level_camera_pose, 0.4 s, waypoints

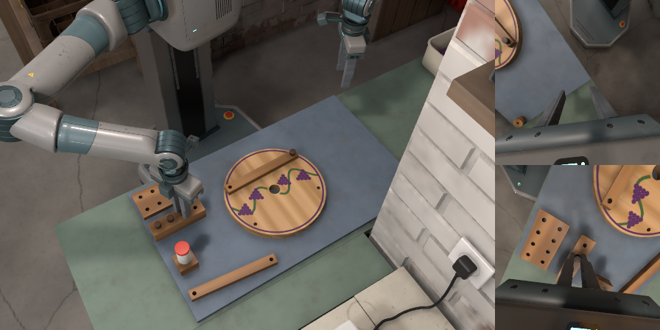R -175 1121 655, 0 100 0, 80 0 -60, 16. L 274 1032 1056, 0 100 0, -7 0 100, 61. Base. Camera 1966, 0 81 58, 100 1 0
R456780414500600500580500440016 L568758514500600500493500600061 B500500500

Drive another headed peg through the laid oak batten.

R457763414500600500580500440008
